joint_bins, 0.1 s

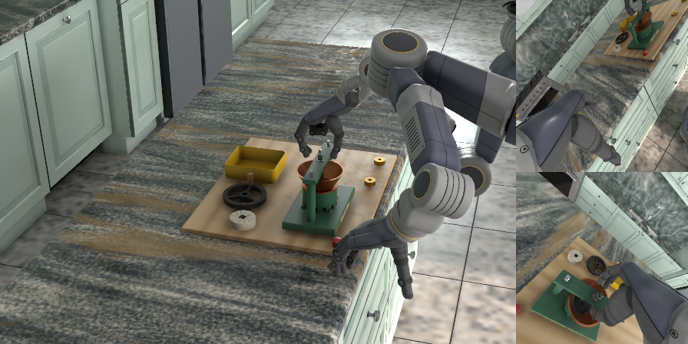R joints -10 23 14 111 -9 -97 2, 497 -222 1047, 0 0 -100, 98 -18 0, 43, tips 15 18 124, 24 76 125, 6 76 125, -10 40 66, -22 39 59. L joints -21 100 102 122 -66 -101 -135, 369 290 1084, 0 0 -100, -82 57 0, 96, tips 15 12 123, 21 -105 124, 4 -106 125, -13 -107 122, -28 -104 102. Torso joints 696. Base. Camera 384 1392 1865, 14 -87 -47, -99 -14 -3

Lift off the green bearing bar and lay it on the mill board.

128 124 128 126 129 134 129 101 128 131 128 127 125 128 128 125 128 128 128 128 128 128 128 128 128 128 128 128 128 128 255 128 128 128 128 128 128 128 128 128 128 128 128 128 128 128 128 128 128 128
